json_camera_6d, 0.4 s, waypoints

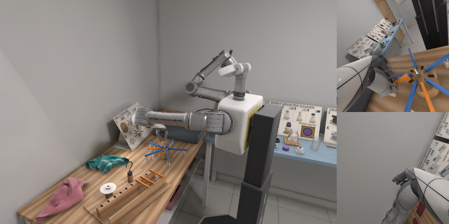R 420 -426 1763, -57 -37 73, 73 19 66, 104, tips 9 -10 133, 25 112 135, 7 113 135, -11 113 131. L -44 210 1624, 8 92 38, -97 16 -20, 4, tips 17 -41 134, 25 -60 135, 7 -60 135, -11 -46 60. Base. Camera 893, 0 -93 -36
{"right": {"position": [0.420, -0.426, 1.763], "rotation": [0.383, -0.910, -0.158, 0.725, 0.191, 0.661], "gripper": 0.104, "thumb": [0.009, -0.010, 0.133], "index": [0.025, 0.112, 0.135], "middle": [0.007, 0.113, 0.135], "ring": [-0.011, 0.113, 0.131]}, "left": {"position": [-0.044, 0.210, 1.624], "rotation": [0.243, 0.349, -0.905, -0.967, 0.160, -0.198], "gripper": 0.004, "thumb": [0.017, -0.041, 0.134], "index": [0.025, -0.060, 0.135], "middle": [0.007, -0.060, 0.135], "ring": [-0.011, -0.046, 0.060]}, "base": [0.000, 0.000, 0.000]}

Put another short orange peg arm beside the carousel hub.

{"right": {"position": [0.420, -0.426, 1.764], "rotation": [0.383, -0.910, -0.158, 0.726, 0.190, 0.661], "gripper": 0.104, "thumb": [0.009, -0.010, 0.133], "index": [0.025, 0.112, 0.135], "middle": [0.007, 0.113, 0.135], "ring": [-0.011, 0.113, 0.131]}, "left": {"position": [-0.044, 0.216, 1.624], "rotation": [0.235, 0.380, -0.895, -0.969, 0.165, -0.184], "gripper": 0.000, "thumb": [0.016, -0.053, 0.130], "index": [0.024, -0.053, 0.133], "middle": [0.007, -0.055, 0.133], "ring": [-0.011, -0.046, 0.060]}, "base": [0.000, 0.000, 0.000]}
